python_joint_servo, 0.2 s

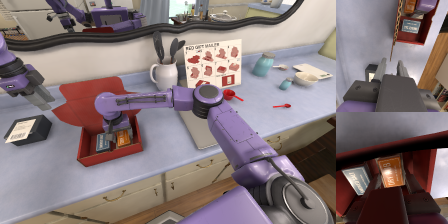R joints 94 12 84 81 -52 -104 108, 511 20 41, 0 0 -100, -13 -99 0, 66. L joints 132 21 44 57 -5 -108 -44, 615 218 242, 1 -7 -100, -99 16 -2, 32. Torso joints 753. Base. Camera 123 -33 555, 63 -29 -72, -42 -91 0
right.servo_j([1.646, 0.213, 1.468, 1.406, -0.914, -1.811, 1.880])
right.gripper.move(0.066)
left.servo_j([2.296, 0.363, 0.763, 0.994, -0.087, -1.892, -0.775])
left.gripper.move(0.032)
torso.move(0.753)
base.move(0.000, 0.000, 0.000)

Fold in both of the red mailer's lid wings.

right.servo_j([1.707, 0.218, 1.482, 1.413, -0.843, -1.855, 1.892])
left.servo_j([2.297, 0.364, 0.762, 0.997, -0.089, -1.890, -0.775])
